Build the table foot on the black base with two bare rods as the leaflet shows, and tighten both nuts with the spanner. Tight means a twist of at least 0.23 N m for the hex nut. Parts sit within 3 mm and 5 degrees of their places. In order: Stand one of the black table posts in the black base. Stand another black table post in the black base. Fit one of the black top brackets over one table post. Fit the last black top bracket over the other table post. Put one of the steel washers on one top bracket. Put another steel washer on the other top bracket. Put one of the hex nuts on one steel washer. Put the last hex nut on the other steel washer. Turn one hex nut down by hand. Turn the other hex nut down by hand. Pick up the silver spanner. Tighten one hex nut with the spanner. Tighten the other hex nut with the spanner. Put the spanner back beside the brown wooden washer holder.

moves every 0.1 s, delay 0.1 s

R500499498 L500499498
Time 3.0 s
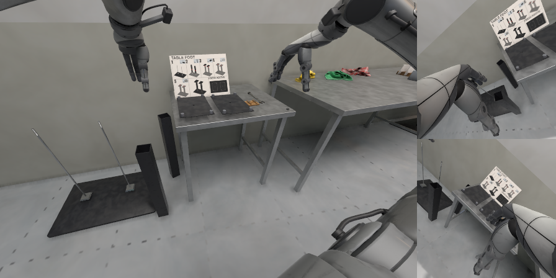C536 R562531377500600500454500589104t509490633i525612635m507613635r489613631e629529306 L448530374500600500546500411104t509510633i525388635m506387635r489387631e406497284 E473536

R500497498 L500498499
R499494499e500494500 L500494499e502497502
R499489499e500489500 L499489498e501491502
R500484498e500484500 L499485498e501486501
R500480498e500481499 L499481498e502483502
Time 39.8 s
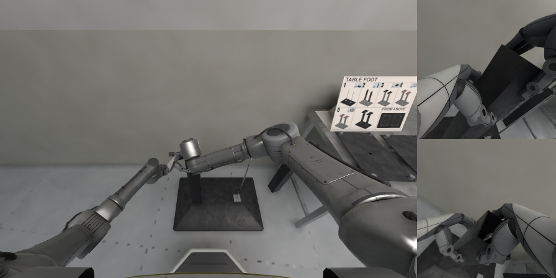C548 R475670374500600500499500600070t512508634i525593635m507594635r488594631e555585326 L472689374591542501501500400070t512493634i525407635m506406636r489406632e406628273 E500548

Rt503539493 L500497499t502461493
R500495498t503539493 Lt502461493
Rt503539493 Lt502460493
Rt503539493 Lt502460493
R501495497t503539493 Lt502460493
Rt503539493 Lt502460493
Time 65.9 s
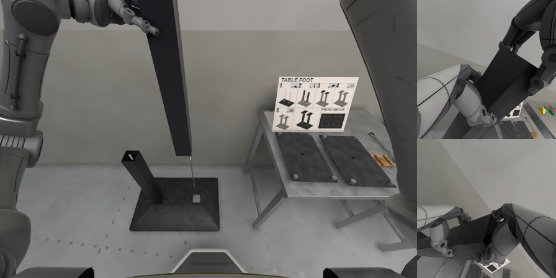C548 R468498372534594500499500600070t512507634i525593636m507594636r489594631e527479307 L465520372591542501501500400070t511494634i524407636m507407635r489407631e378568307 E500548

R510513500t504538494e510500504 L511513501t494462493
R510512500501500499500t504538494e508499502 L511512501501501499500t494462493
R508509499t504538494e504502502 L509508500t494462493
R504504497t504538494m499488498e501504503 L504503498t494462493
R502500497t504538494e498504502 L501499497t494462493i500520498
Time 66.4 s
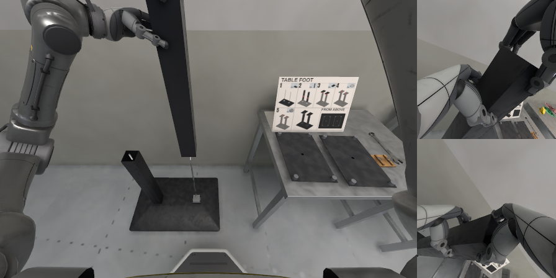C548 R471505374536593501500499600070t512507634i525593636m507594636r489594631e533478309 L469528374591541501501501400070t511494634i524407636m507407635r489407631e380574306 E500548

Rt504538494e496503501 Lt494462493
R501497497500500500500t504538494 Lt494462493
Rt504538494 Lt494462493
Rt504538494 Lt494462493
R502501497t504538494 L502500498t494462493
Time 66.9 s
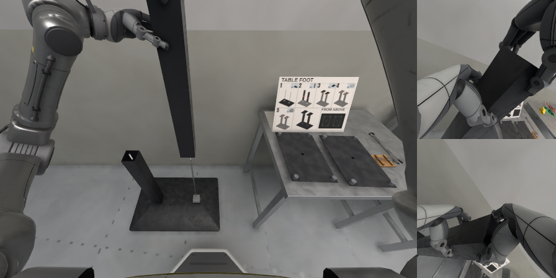C548 R471505374536593501500499600070t512507634i525593636m506594636r489594631e533479309 L469528374591541501501501400070t511494634i524407636m507407635r489407631e380575306 E500548

R502508497t504538494 L501507498t493462493
R502514497t504538494 L501513498t493461493
R501515498t504538494 L501514498t493461493
R501516498t504538494 L501515497t493461493
R502517497t504538494 L501516497t493462493
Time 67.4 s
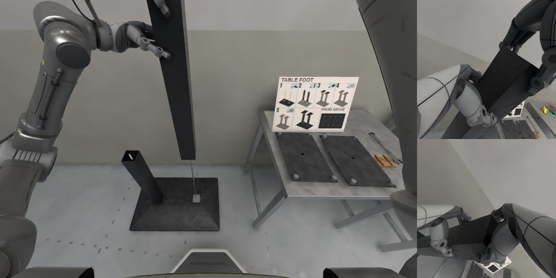C548 R471512374536593501500499600070t512507634i525593636m506594636r489594631e536481312 L469535374591541501501501400070t511494634i524408636m507407635r489407631e380579304 E500548

R502522497t504538494e504509508 L502521497t493462493r501506500
R502528497t504538494e504511509 L502527497t493461493
R502536497t504538494e504515511 L501535497t493462493
R501543498t504538494e504519513 L501542498t493462493
R501547498t504538494e503522515 L501546498t493462493
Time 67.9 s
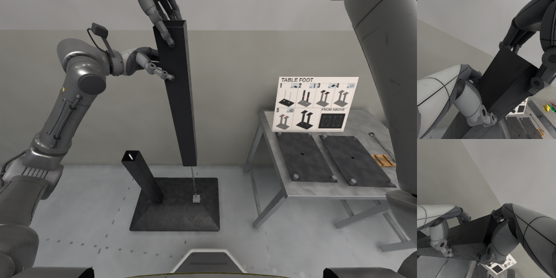C548 R472530374536593501500499600070t512507634i525593636m506594636r489594631e539485316 L469552374591541501501501400070t511494634i524408636m507407635r490407631e380590297 E500548

R502550497t504538494e502524515 L501549498t493461493
R502551497t504538494e501525514 L502550497t493462493
R502551497t504538494e499527514 L502550497t493461493
R502550497t504538494e498528514 L502550497t493462493i501520498
R502551497t504538494e497529513 L501550498t493461493
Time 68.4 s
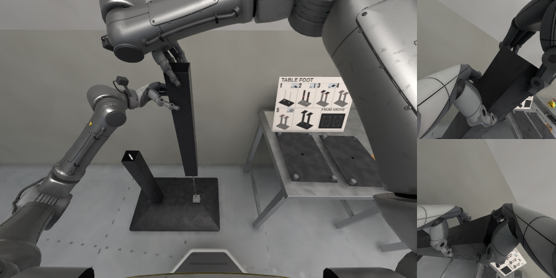C548 R472559374536593501500499600070t512507634i525593636m506594636r489594631e541497323 L469581374591541501501501400070t511494634i524408636m507407635r490407631e383607284 E500548

R502551498t504538494e495529511 L501550498t493461493
R501551498500500500500t504538494e494531510 L501550498t493461493r500505500
R501551498t504538494e495533510 L501550498t493461493
R502550497t504538494e494532509 L502549498t493461493
R502551497t504538494e493532507 L502550497t493461493
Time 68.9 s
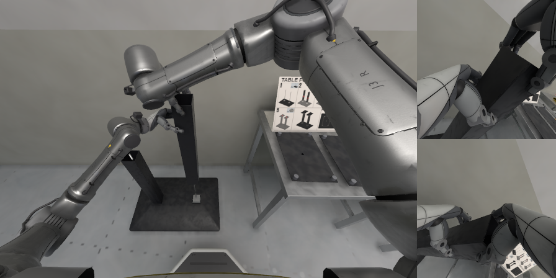C548 R472588374536593501500499600070t512507634i525593635m506594636r489594631e540513329 L470611374591541501500501400070t511494634i526408636m507407635r490407631e387618272 E500548

R502550497t504538494e492534506 L501549497t493461493
R501550497t504538494e492536505 L501549498t493462493
R501551498t504538494e493538504 L501549499t493461493
R502551498t504538494e490537502 L501550498t493461493i499519498
R502551498t504538494e491537500 L501549498t493461493e503504500
